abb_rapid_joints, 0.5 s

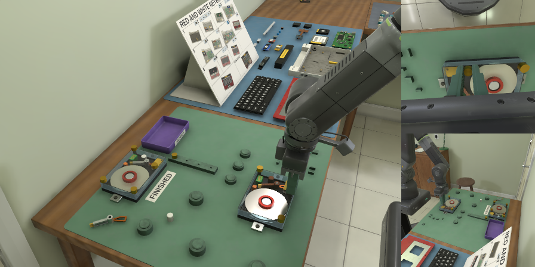R joints -6 27 118 0 35 4, 383 -29 45, 0 0 -100, -3 100 0, 13. Torso joints 409. Base. Camera 320 574 616, 35 -73 -59, -91 -42 -2
MoveAbsJ [-6.4,27.2,117.7,0.2,35.1,4.4], vmax, fine, tool0;
g_MoveTo 13.1;
Set_torso [408.7];
Set_base [0.0,0.0,0.0];

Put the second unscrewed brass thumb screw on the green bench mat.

MoveAbsJ [-6.4,27.0,117.5,-0.1,35.6,-63.3], vmax, fine, tool0;
g_MoveTo 0.1;
Set_base [-0.2,0.1,0.0];
